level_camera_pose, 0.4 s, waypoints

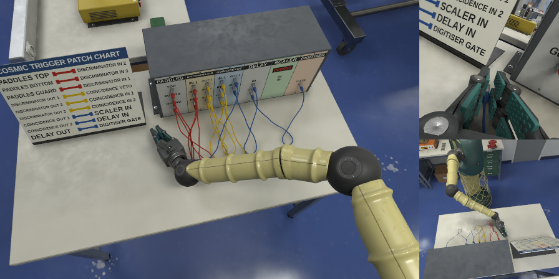R -173 960 485, -53 33 78, 83 0 56, 11. Camera 989, 2 90 44, 100 -2 0
R457740371447533578583500556011

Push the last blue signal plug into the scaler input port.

R458728371448534578583500555000
